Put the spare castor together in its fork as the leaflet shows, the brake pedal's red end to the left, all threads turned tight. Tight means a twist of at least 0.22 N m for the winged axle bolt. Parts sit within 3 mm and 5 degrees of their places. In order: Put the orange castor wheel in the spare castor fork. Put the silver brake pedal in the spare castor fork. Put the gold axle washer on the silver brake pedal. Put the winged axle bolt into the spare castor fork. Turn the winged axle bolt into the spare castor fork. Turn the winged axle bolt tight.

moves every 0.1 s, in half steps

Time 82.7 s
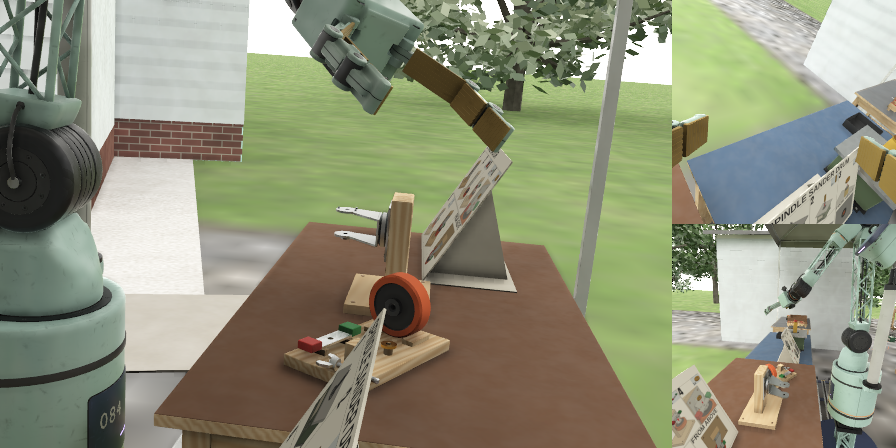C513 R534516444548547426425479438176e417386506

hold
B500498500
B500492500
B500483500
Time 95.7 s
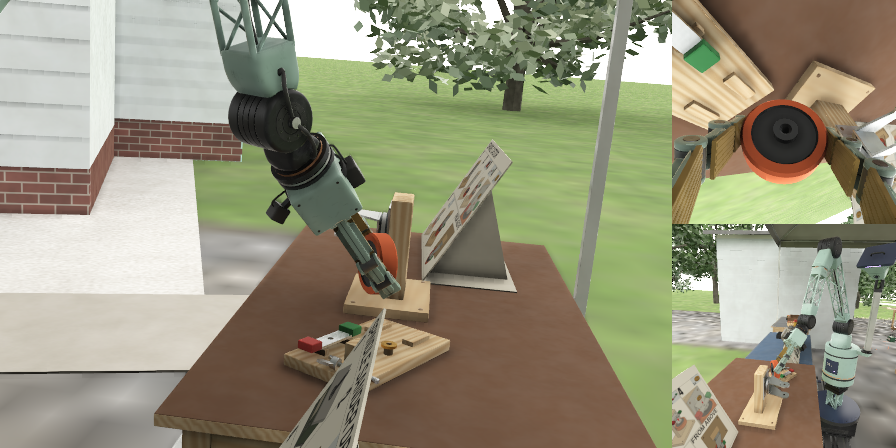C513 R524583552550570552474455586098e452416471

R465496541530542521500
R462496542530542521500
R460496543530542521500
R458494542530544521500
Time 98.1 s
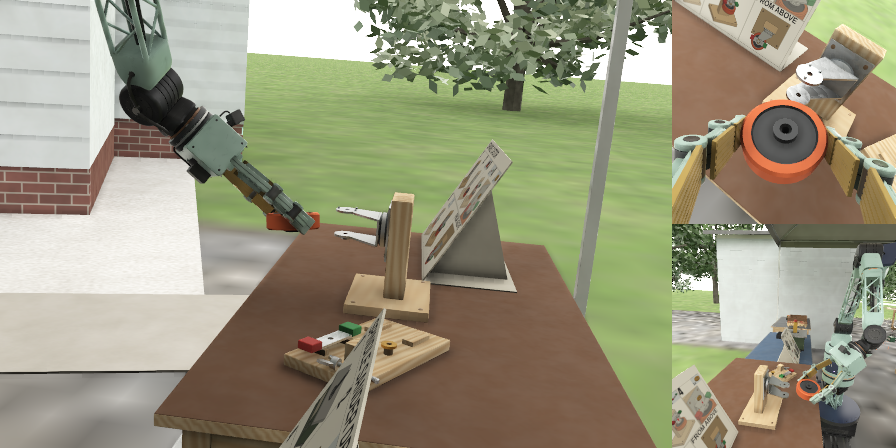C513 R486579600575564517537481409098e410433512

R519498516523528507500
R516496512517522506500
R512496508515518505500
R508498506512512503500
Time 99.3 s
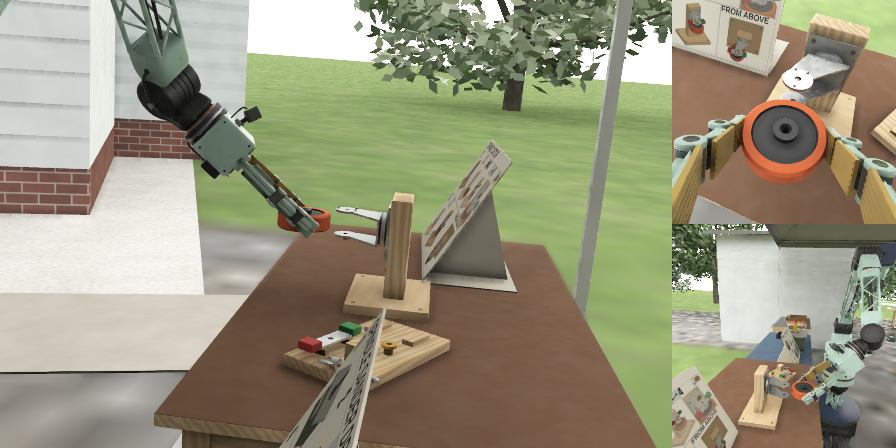C513 R492579603574566511515500401098e413436515

R537500502501500503500
R547498503
R547498500
R538498500
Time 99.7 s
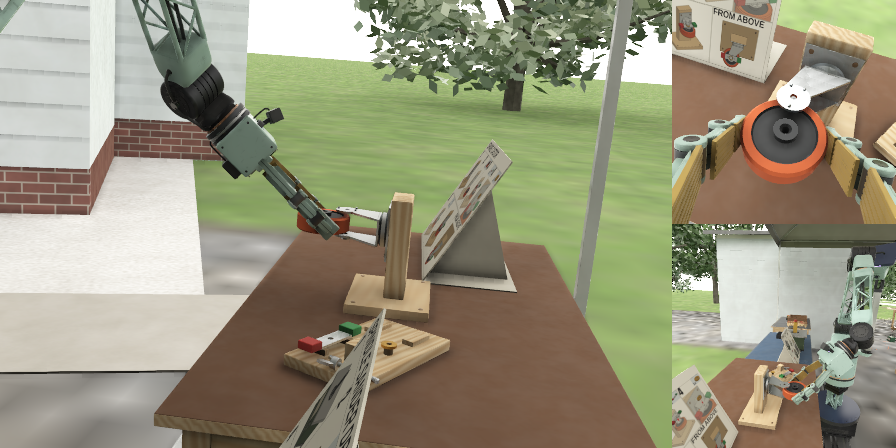C513 R501579604573568511515500401098e419437515

R533498500
R531500499
R530498501
R529498500
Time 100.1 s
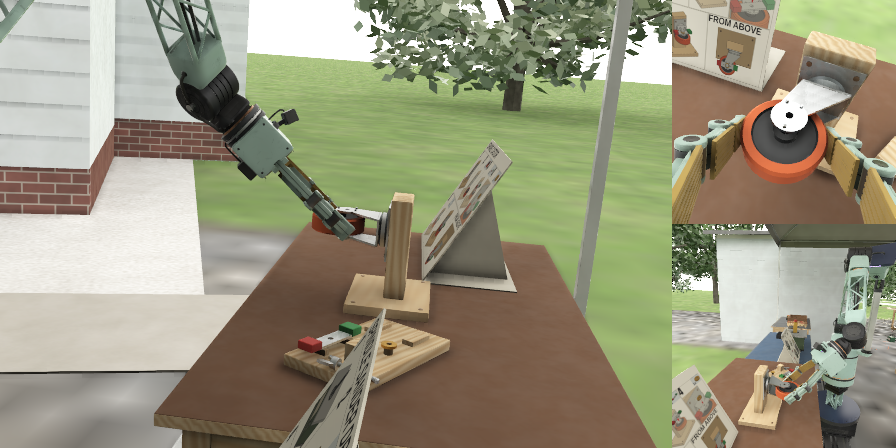C513 R508579604573567511515500401098e423438514

R522500500
R515500501
hold
hold
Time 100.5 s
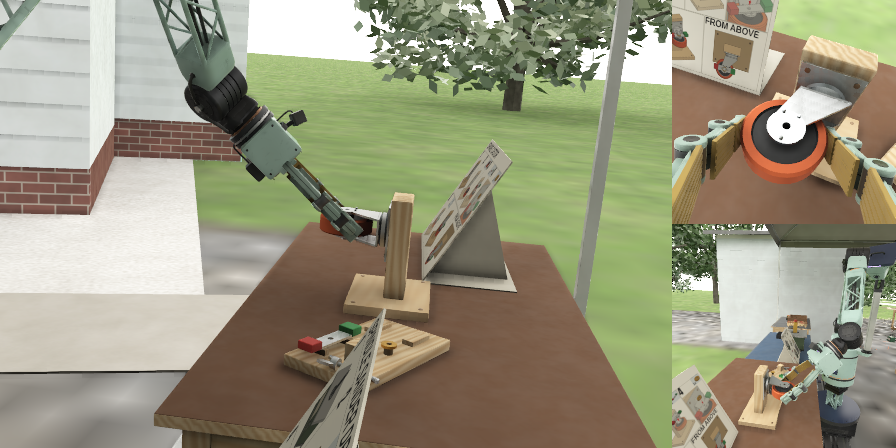C513 R511579604573567511515500401098e425439514

R498500499
hold
R500500500500500500524
hold
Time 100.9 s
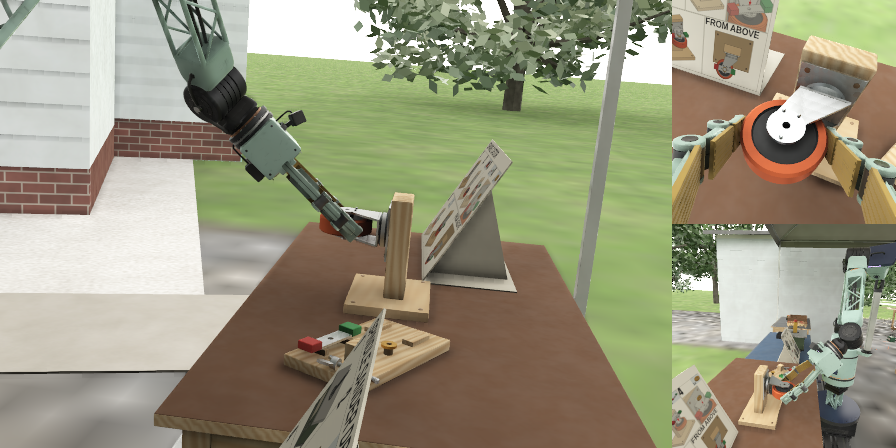C513 R511579604573567511515500401106e425439514

hold
hold
hold
R496492500
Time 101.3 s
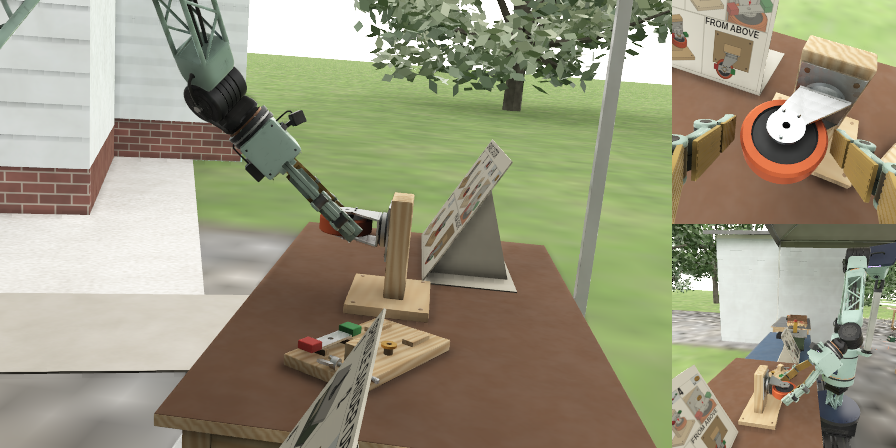C513 R511579604573567511515500401123e425439514

R489484499
R479470497
R474458494
R465442490
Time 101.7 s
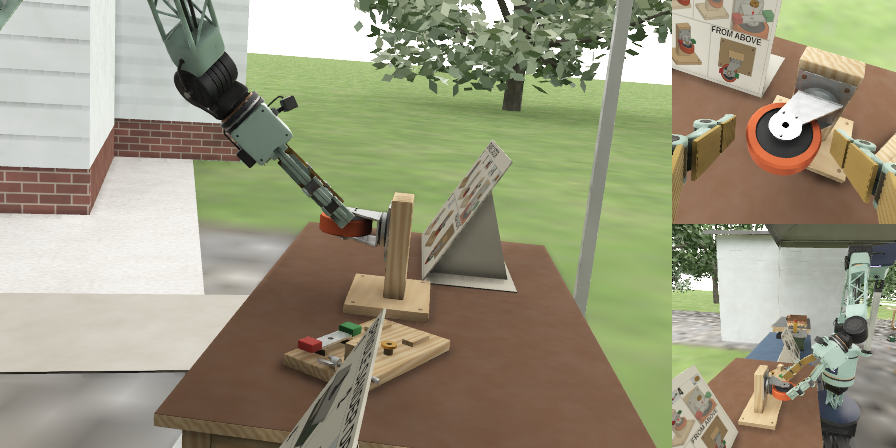C513 R506571603573567512516501401123e422434511

R464438487497496501523
R476452475492482503500
R495474460487466505500
R508488446483456507500
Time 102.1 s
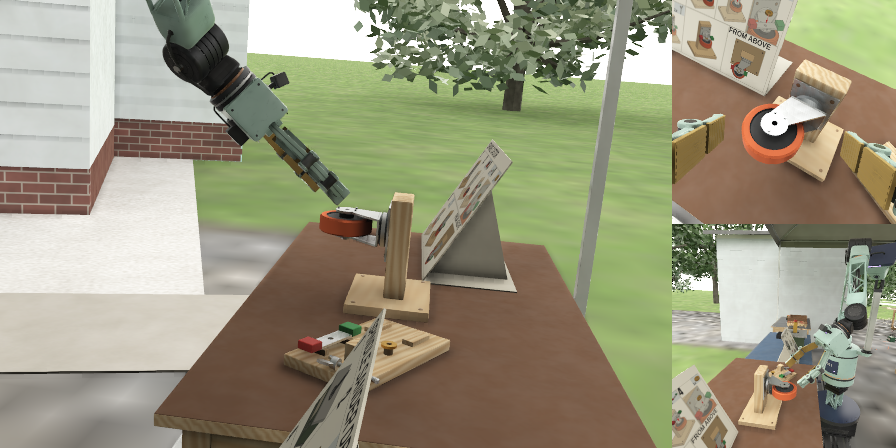C513 R502562596569569520534494406146e419423500

R510492438482450509500
R511496432482446509500
R511500430484446510500
R512504428486444511500
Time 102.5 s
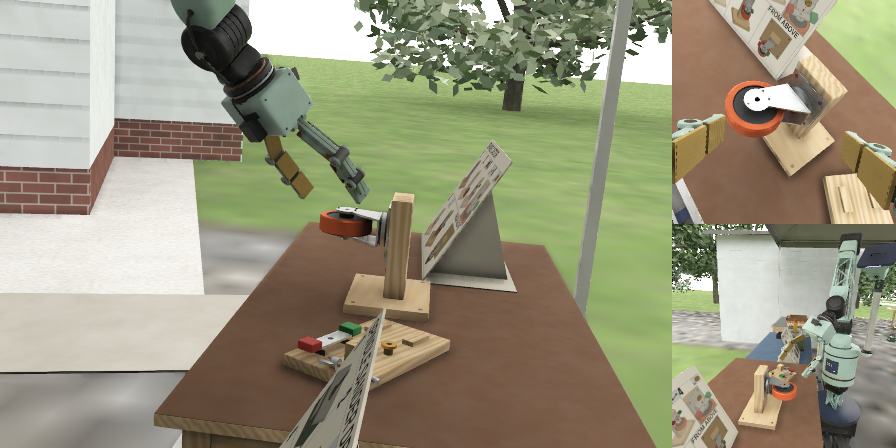C513 R504561582555575537568485429146e425412481

R512506428487446509500
R511508432489452508500
R509514440491458509500
R509518440491460509500
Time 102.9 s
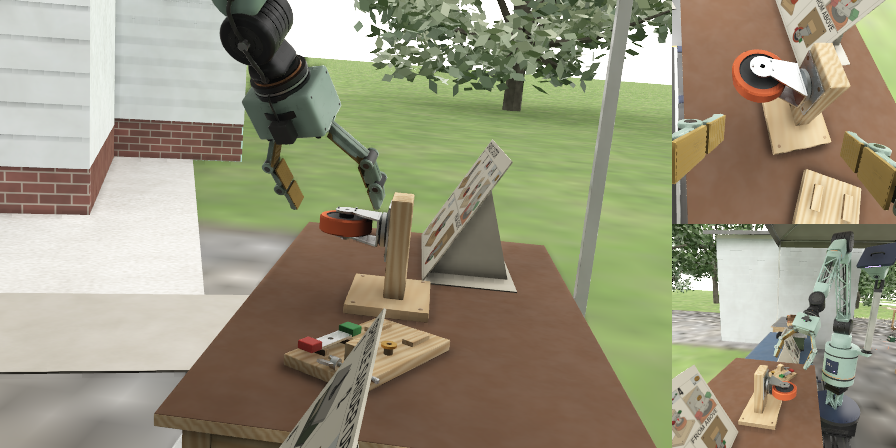C513 R506562568536581547590484459146e432405465

R509522431492454507500
R510530423494448508500
R511534421497444510500
R511534421497444512500
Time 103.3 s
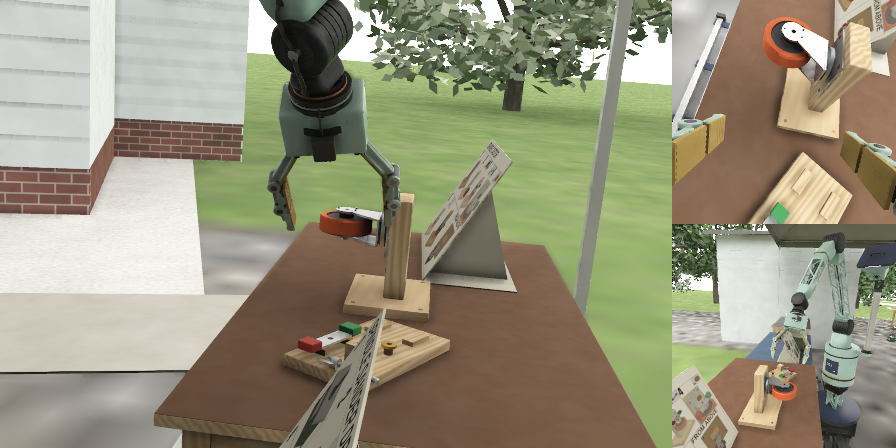C513 R508567552512583554599487498146e443405455

R512536419498444513500
R511540421500444513500
R513544422502444514500
R512546424504444515500
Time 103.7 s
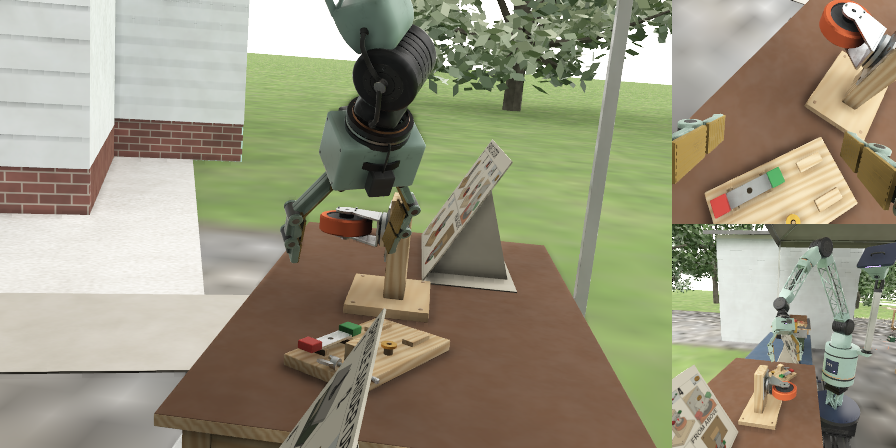C513 R511575535482582554592494540146e462411450

R510546427507446517500
R510544434507450517500
R510542443507458517500
R508538451506464514500
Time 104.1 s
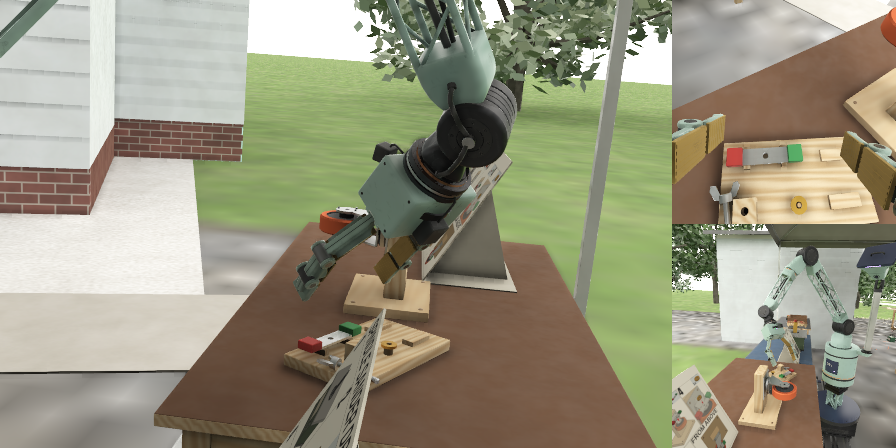C513 R512583523459576549575498566146e484424448

R507530461506470512500
R504524473504478511500
R502518481503486508500
R502512487503492504500
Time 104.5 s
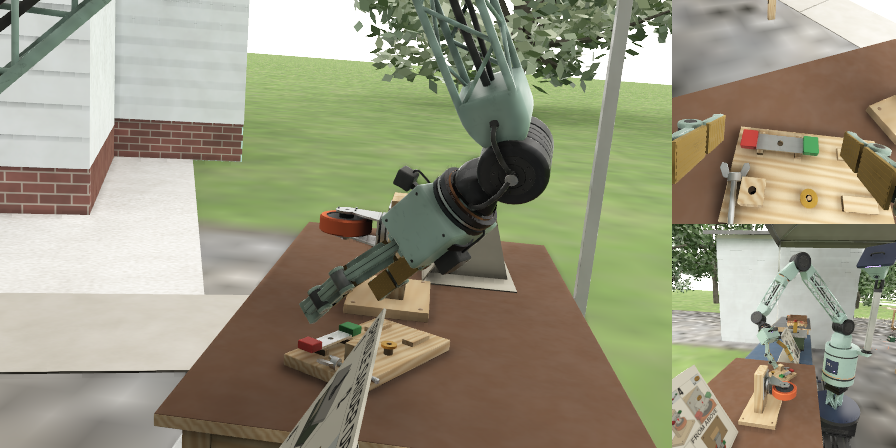C513 R513588516445571544562500579146e495434449

R502504496500496500500
hold
hold
hold
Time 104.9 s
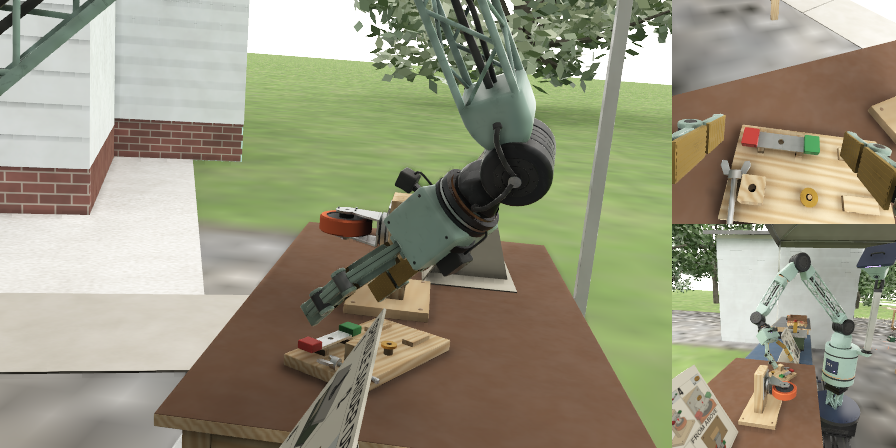C513 R514589516444571543561500579146e496435449

R497506501
R495514502
R490526506
R489536510
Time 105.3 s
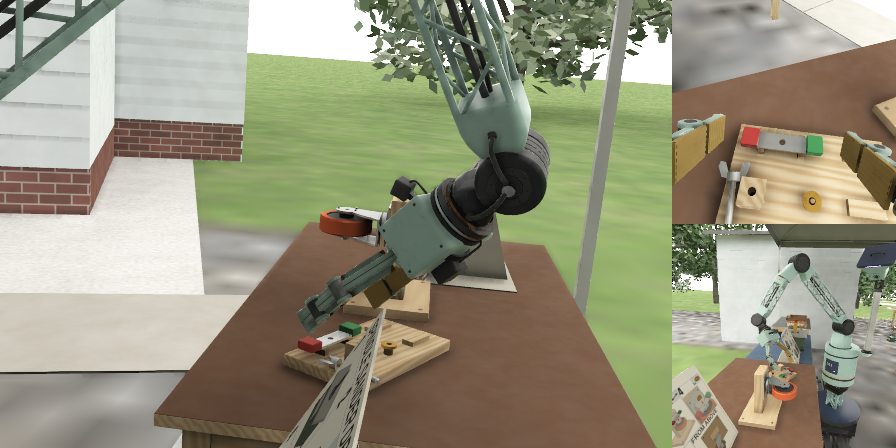C513 R512593517444571543561500580146e497436450

R488540512499500502500
R487534509
R489526508
R493520505501500498500
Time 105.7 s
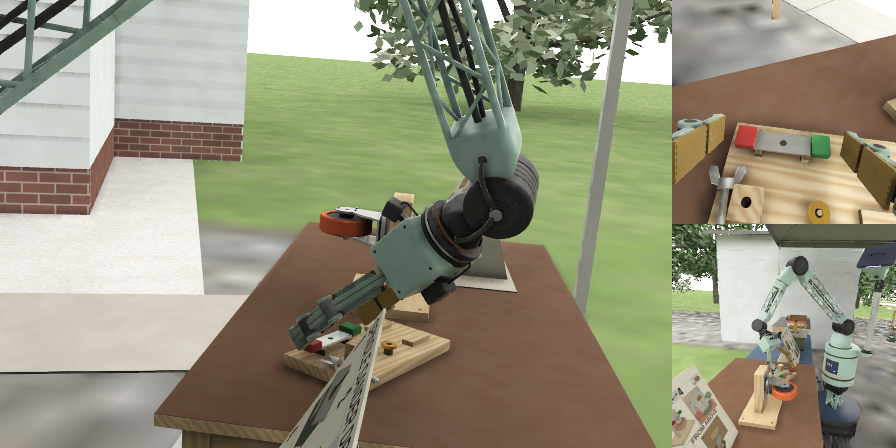C513 R509600519443570543560501580146e500441454

R496516505
R494512504
R496506503
hold
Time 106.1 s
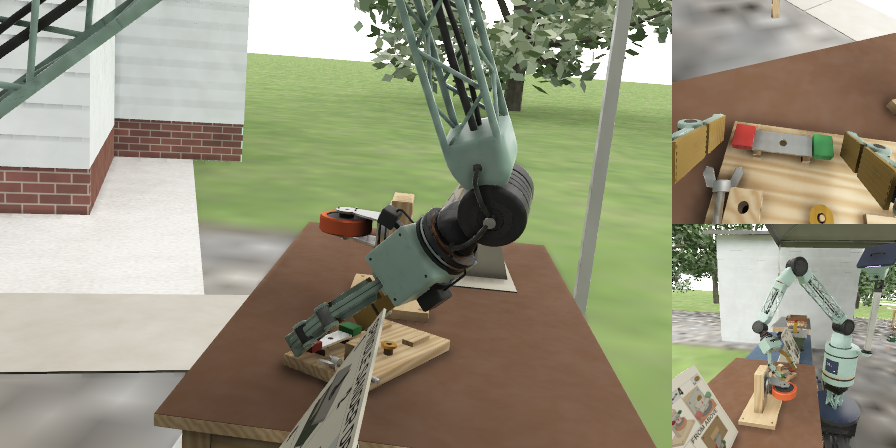C513 R509602519443570543560500580146e501442455

hold
R500500500500500500462
hold
hold
hold
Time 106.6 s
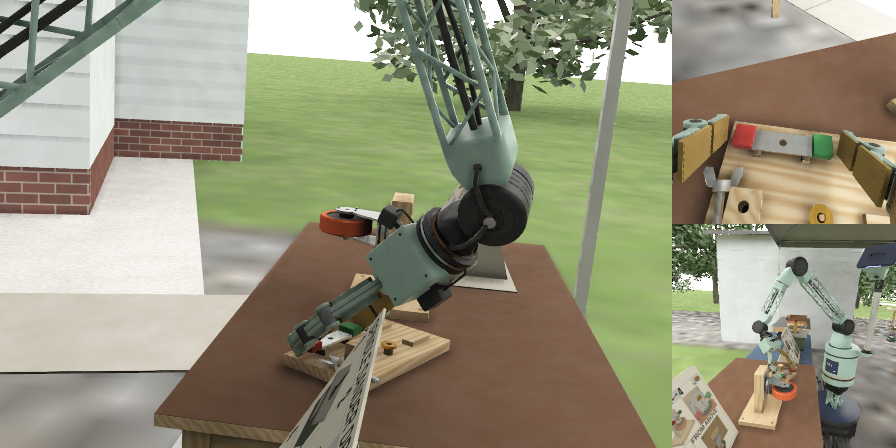C513 R509602519443570543560500580138e501442455

hold
hold
hold
hold
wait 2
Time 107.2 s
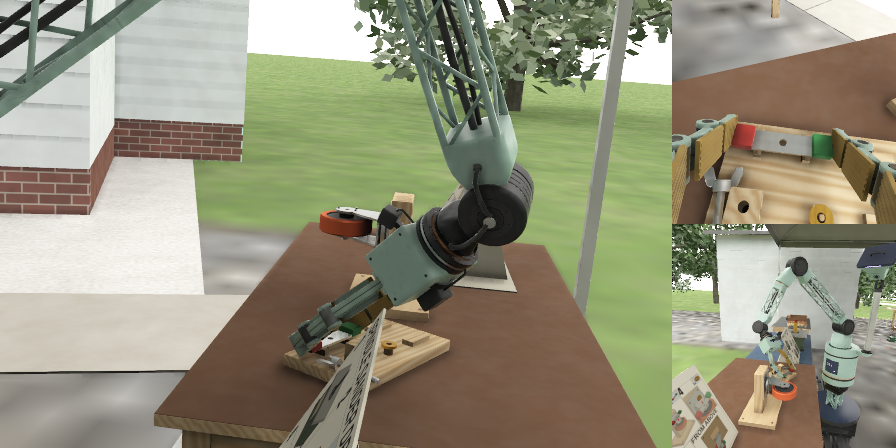C513 R509602519444570543560500580119e501442455

R500490500
R500480500
R500466504498504499500
R498460513497510496500
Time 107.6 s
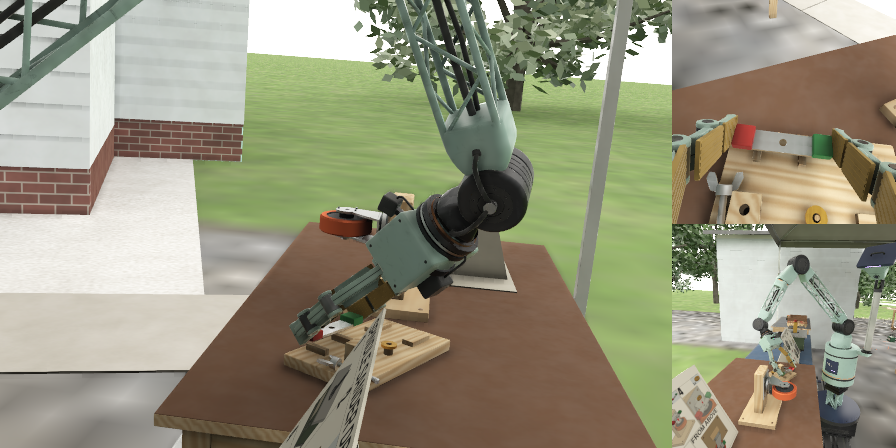C513 R509598520444571543562500579119e498439454

R497466525493520492500
R500478538489530490500
R500482551488540488500
R498476559487546485500
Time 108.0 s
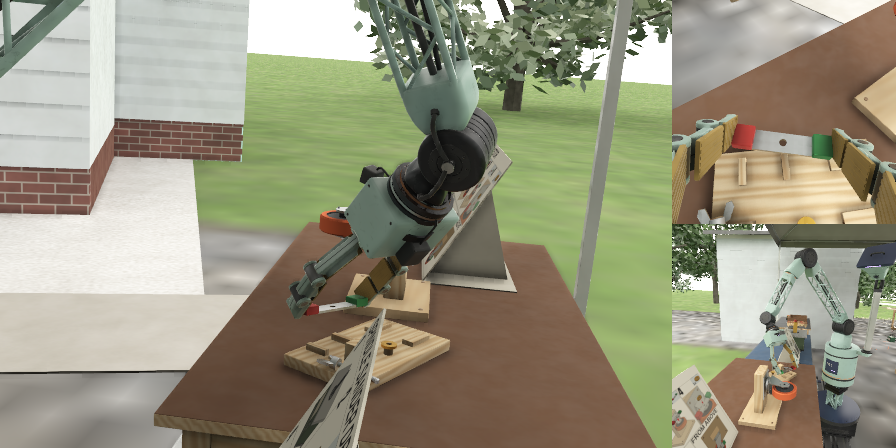C513 R508592530462578549580501560119e486429454

R497468563486552482500
R499464566487556481500
R498460568490558480500
R498456570493556481500
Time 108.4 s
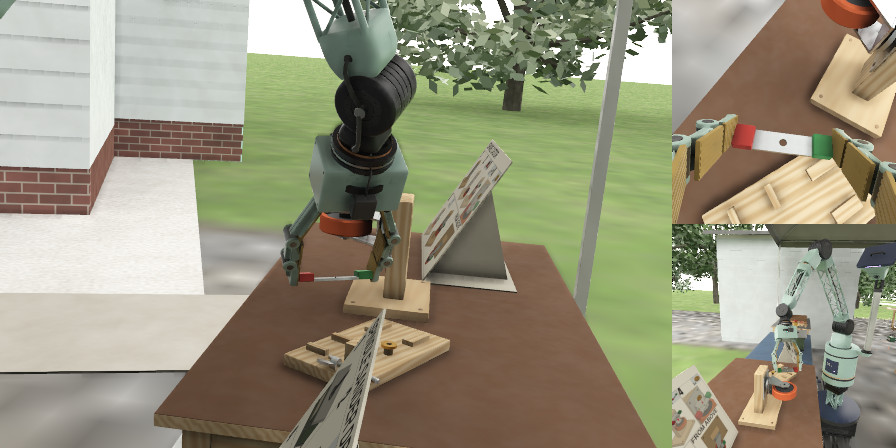C513 R508584544493586551597495522119e465416458

R495452571497556483500
R498450570500556482500
R497444572502556483500
R498442570503556484500
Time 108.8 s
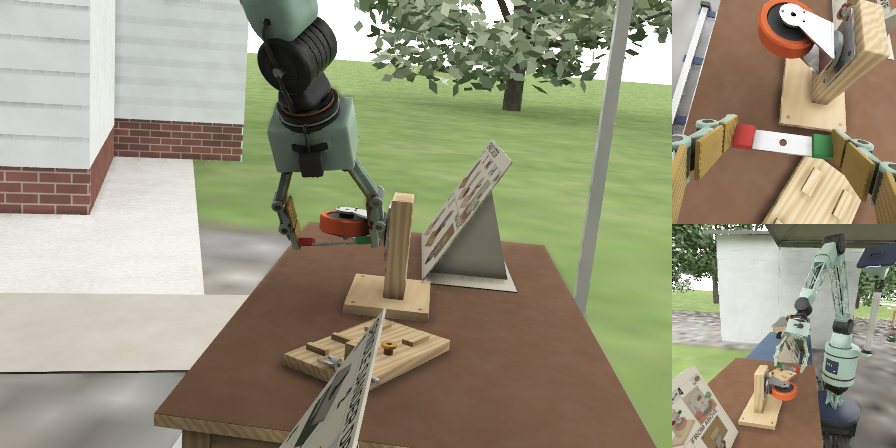C513 R507573560524585547597484480119e444408463

R497446565506550487500
R498450559508544488500
R498454555509542491500
R504442571514548489500
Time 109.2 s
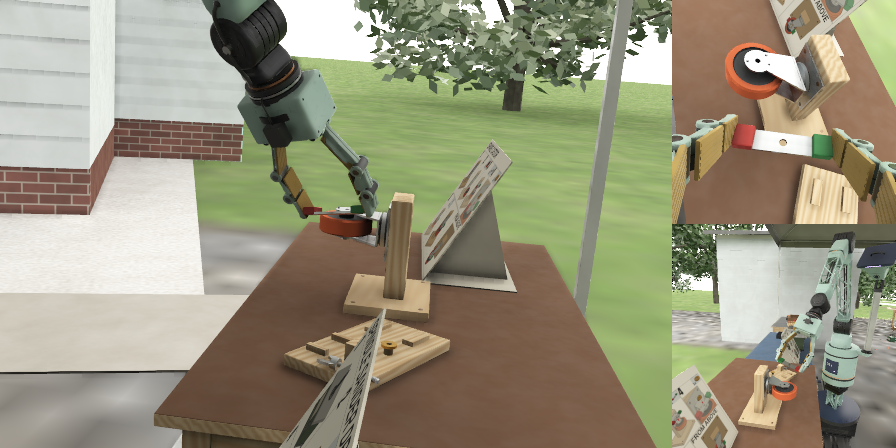C513 R506564571544581539582481446119e431407469

R497458565513554491500
R496460569513556491500
R497468567516556490500
R497480565516556490500
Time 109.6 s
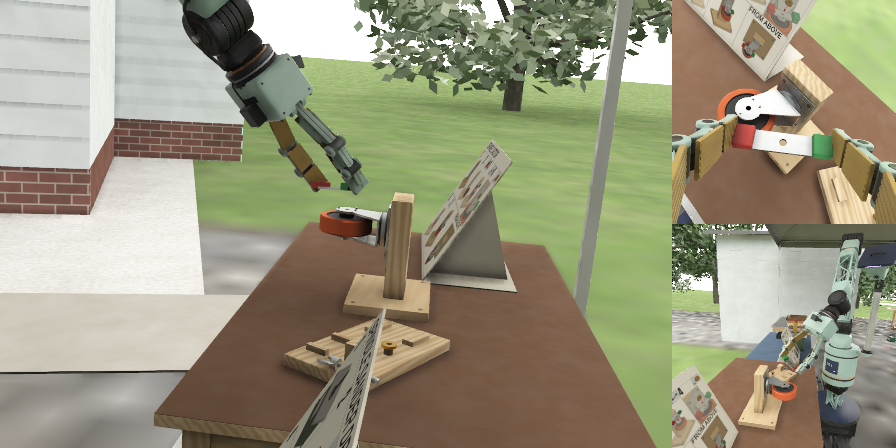C513 R505556586562575524551485415119e423412482

R498490564515556492500
R499502562515554492500
R498514555515550492500
R500524547512544493500
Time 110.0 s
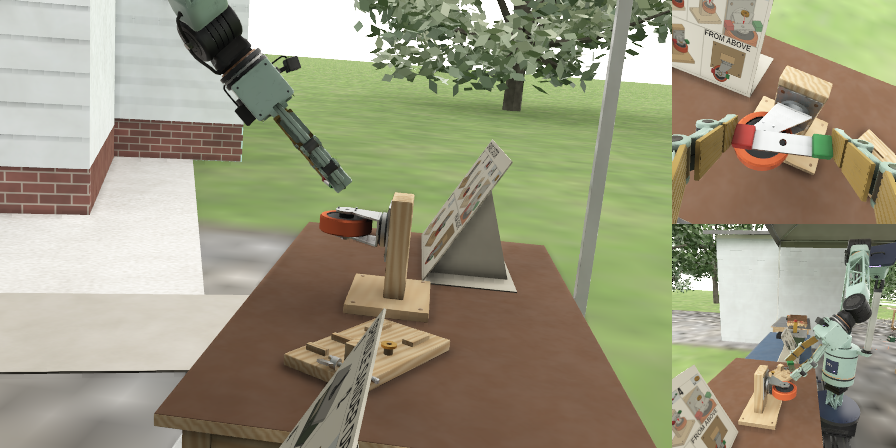C513 R504557598569572504512494401119e420424501

R499526539510536494500
R501524531509528495500
R501520525506520496500
R501514516505514498500
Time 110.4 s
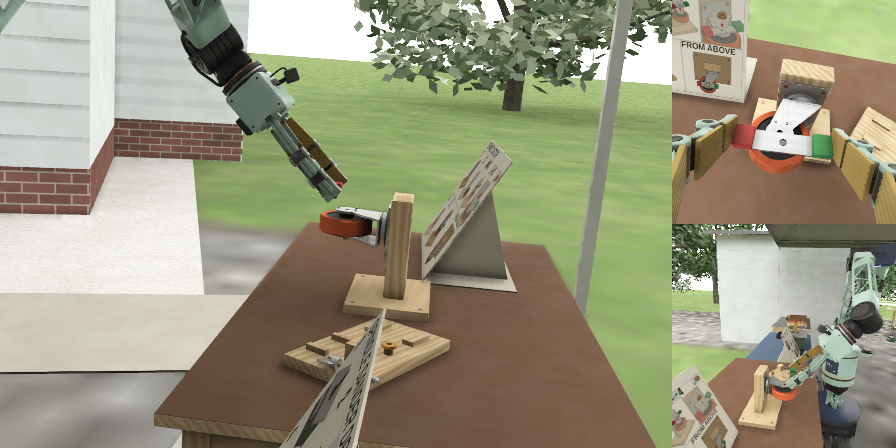C513 R504561604570571493492499400119e420437514

R500510509503508499500
hold
hold
R502500501
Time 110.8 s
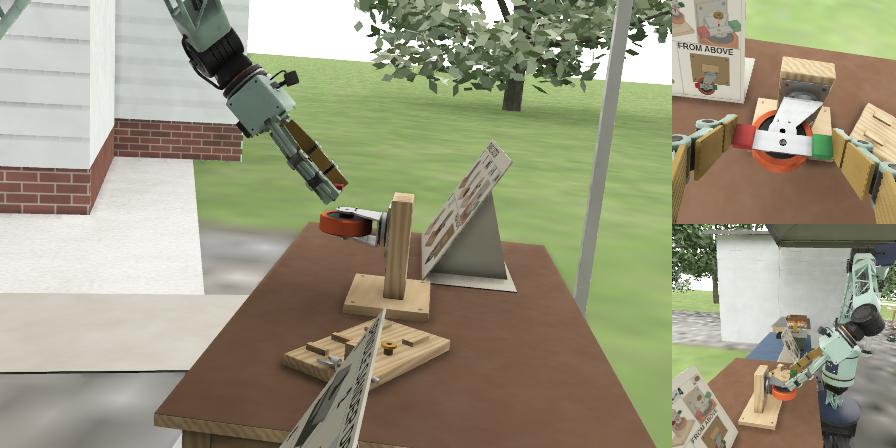C513 R504563605571570492488500401119e420439516

R509504500
R519506498
R530512497502500501500
R535514497
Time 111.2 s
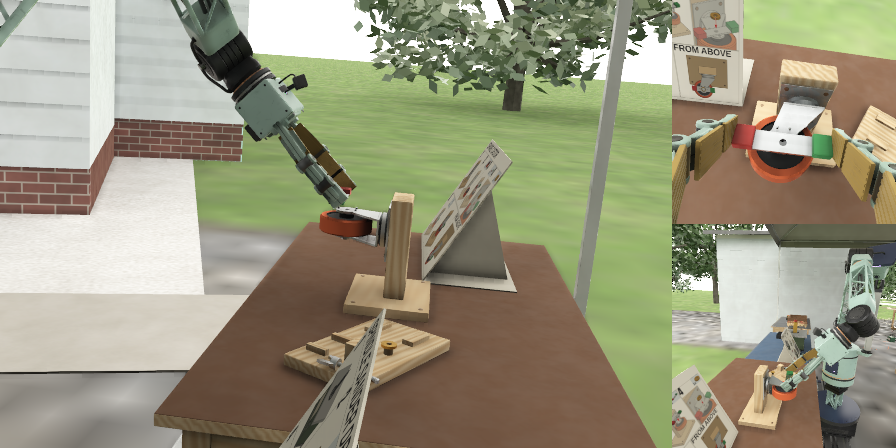C513 R509565604570571492488500401119e422440516

R526516497
R512516499
R502514501
R500512500
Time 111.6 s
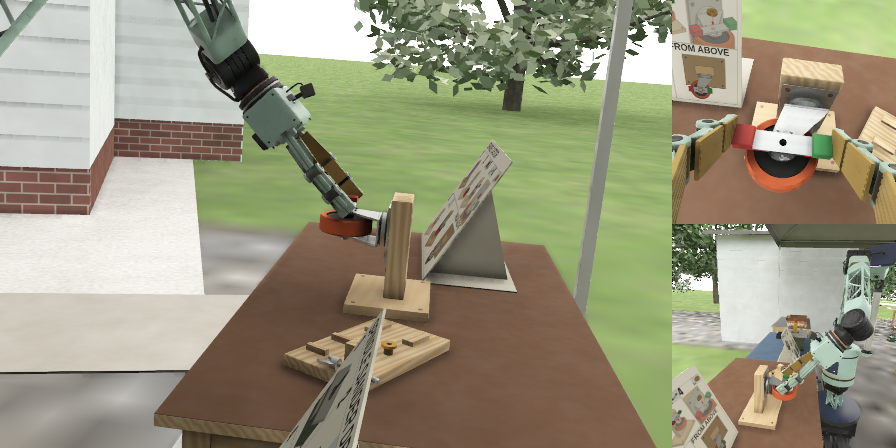C513 R511568604570571492488500401119e425442517

R500506500
R500502500
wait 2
R500500500500500500521
hold
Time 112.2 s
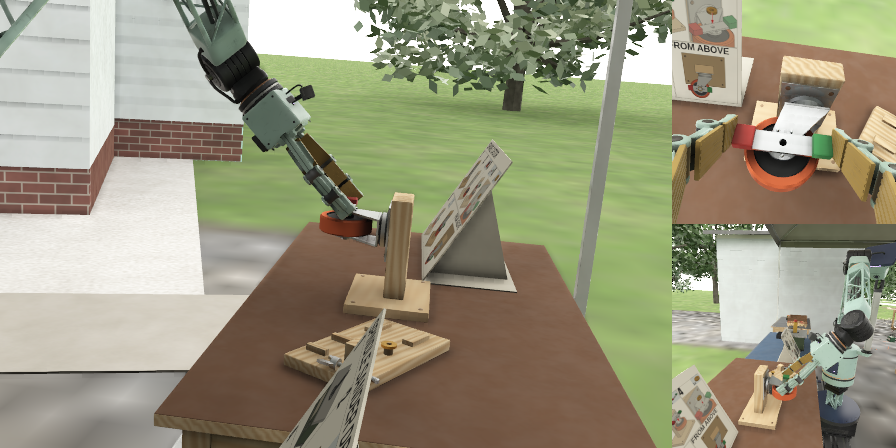C513 R511569604570571492488500401119e425442518

hold
hold
hold
hold
hold
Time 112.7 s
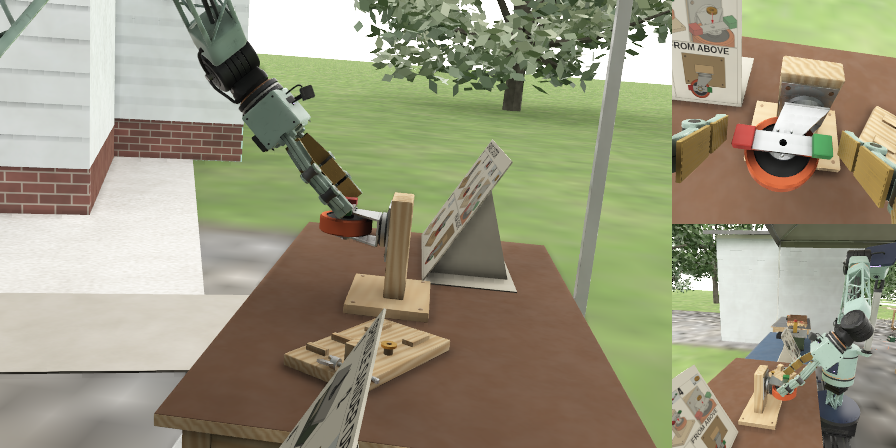C513 R511569604570571492488500401140e425442518

R498492499
R496480498500500500460
R495460497500498500460
R495448493499494502460
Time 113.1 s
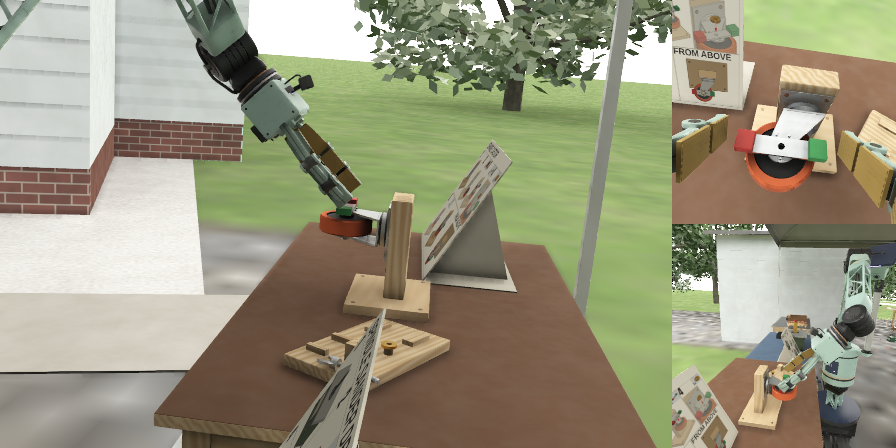C513 R511563604570571493490500401136e424439515

R500452471496484505500
R511464450491472509460
R516470430490460511460
R515472418491454514460
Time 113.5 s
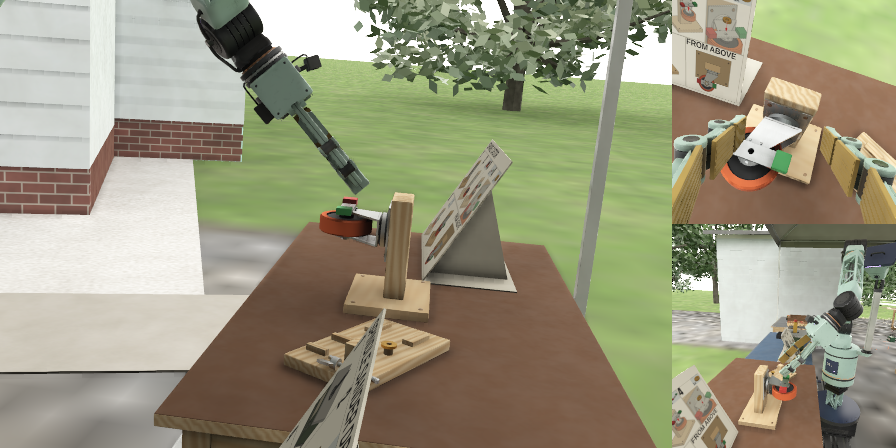C513 R513555592567574505515494401093e424425500

R516476406491450514460
R521486401491448514460
R523494398494448513471
R521502397495450511500
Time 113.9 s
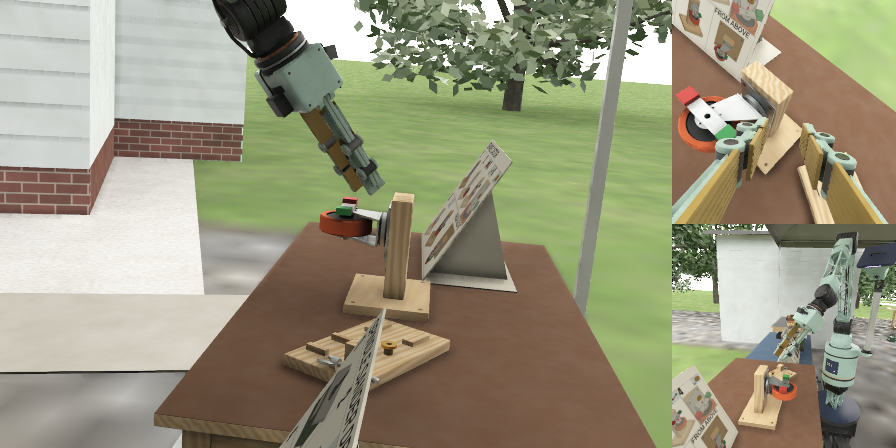C513 R517552570556579526553491416044e428408473

R520512399496452509500
R520520403497456505500
R519526418500466504500
R512528433500474504500
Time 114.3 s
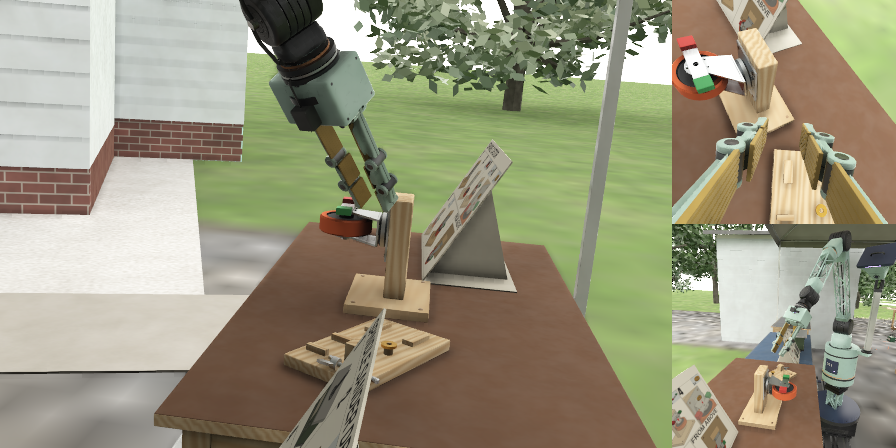C513 R521555551543580541576492436044e433402455

R509532440498478504500
R508538437501478503500
R510546434502476501500
R511550430504476502500
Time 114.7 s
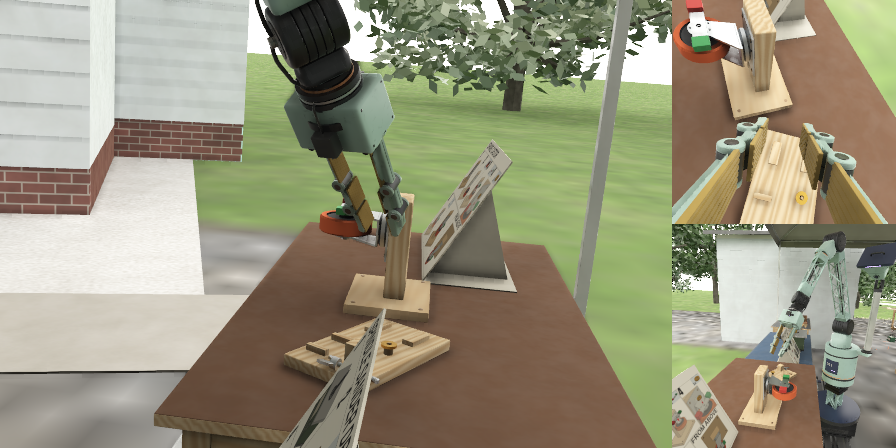C513 R523562539535580548586493449044e441401447

R510556423505474503500
R513564417507474503500
R511568421510476503500
R512564428510480503500
